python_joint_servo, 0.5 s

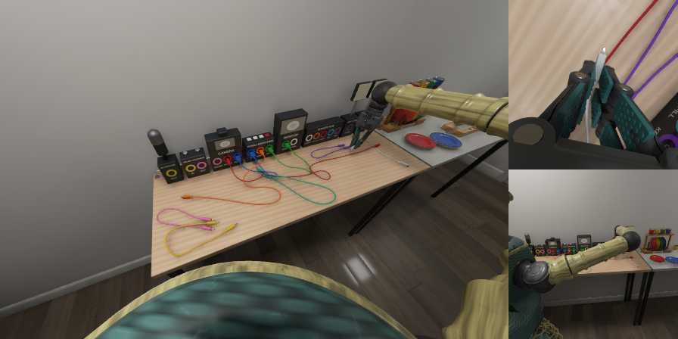R joints 112 50 58 77 -64 -84 -114, 828 -433 914, -14 11 -98, 71 70 -2, 8. Torso joints 565. Base. Head 5 46. Camera 131 5 1415, 70 6 -72, 8 -100 0
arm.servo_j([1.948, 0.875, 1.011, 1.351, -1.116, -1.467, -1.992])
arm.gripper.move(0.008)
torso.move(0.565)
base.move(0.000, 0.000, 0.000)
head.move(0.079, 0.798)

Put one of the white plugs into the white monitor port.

arm.servo_j([2.015, 0.723, 0.964, 1.275, -0.939, -1.692, -1.411])
arm.gripper.move(0.000)
